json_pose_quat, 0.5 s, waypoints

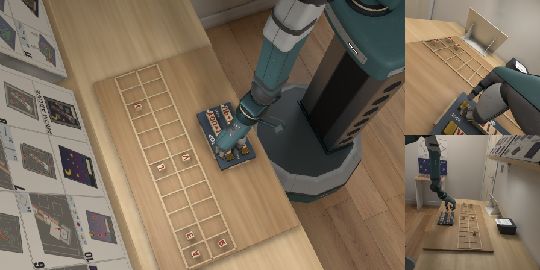R 495 171 66, -2 15 -99, 99 13 0, 10, tips 15 27 124, 16 62 125, 6 44 74. Base. Camera 753 526 1206, -17 -35 -92, -92 38 2
{"arm": {"position": [0.495, 0.171, 0.066], "rotation": [0.057, -0.658, -0.749, -0.049], "gripper": 0.010, "thumb": [0.015, 0.027, 0.124], "index": [0.016, 0.062, 0.125], "middle": [0.006, 0.044, 0.074]}, "base": [0.000, 0.000, 0.000]}

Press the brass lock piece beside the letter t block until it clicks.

{"arm": {"position": [0.498, 0.173, 0.069], "rotation": [-0.001, -0.577, -0.817, 0.001], "gripper": 0.000, "thumb": [0.015, 0.036, 0.124], "index": [0.017, 0.054, 0.125]}}
